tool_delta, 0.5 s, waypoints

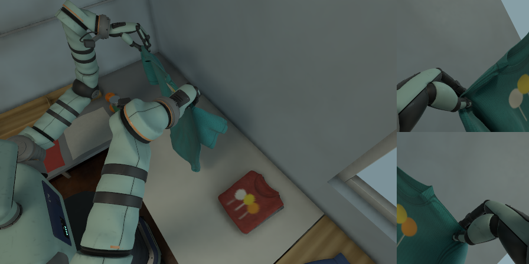R -33 406 365, 14 87 47, 69 -43 59, 0, tips 12 31 106, 17 42 105, 5 41 106. L -179 406 595, 49 87 -7, -82 43 -38, 0, tips 11 -35 105, 17 -44 106, 3 -44 106. Base. Camera 980, -2 83 56, 100 3 0

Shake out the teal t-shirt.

R505523484490500497500t502521492i499488495m500494497 L500477482509500503500t503481492i500513495m501508496 B500500500
